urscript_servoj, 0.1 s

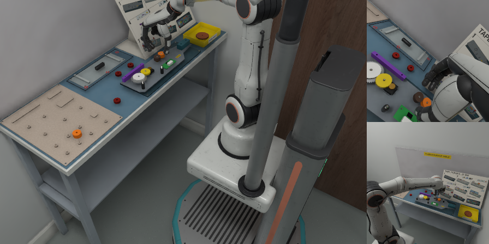R joints 27 -2 115 20 46 -66, 564 -156 86, 0 0 -100, 99 11 0, 52, tips 21 23 177, 34 96 178, 9 96 178, -14 57 94, -30 56 84. Torso joints 384. Base. Camera -232 810 872, 40 -59 -70, -83 -56 0
servoj([0.4752, -0.0305, 2.0077, 0.3451, 0.7975, -1.1445])
rq_move(158)
set_thumb([0.021, 0.023, 0.177])
set_index([0.034, 0.096, 0.178])
set_middle([0.009, 0.096, 0.178])
set_ring([-0.014, 0.057, 0.094])
set_little([-0.030, 0.056, 0.084])
set_torso([0.384])
set_base([0.000, 0.000, 0.0000])

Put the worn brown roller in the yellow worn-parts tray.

rq_move(178)
set_thumb([0.021, 0.034, 0.177])
set_index([0.034, 0.094, 0.178])
set_middle([0.009, 0.095, 0.178])
set_base([0.000, 0.000, -0.0006])
